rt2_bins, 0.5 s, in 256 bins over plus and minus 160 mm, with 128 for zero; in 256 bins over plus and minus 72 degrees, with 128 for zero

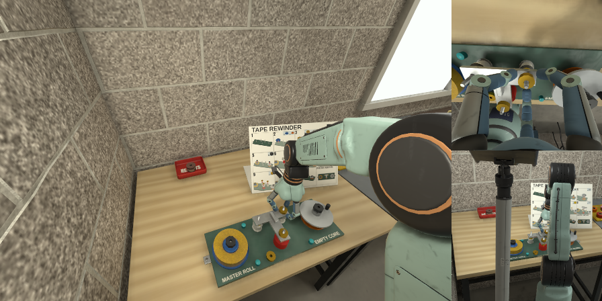R 451 -30 70, -1 0 -100, -21 -98 0, 38, tips 0 -27 146, 24 14 146, -23 14 147. Base. Camera 65 205 619, 81 -5 -58, -6 -100 0

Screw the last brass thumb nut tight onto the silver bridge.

0 117 134 164 128 127 168 187 128 128 128 128 128 128 128 128 128 128 128 128
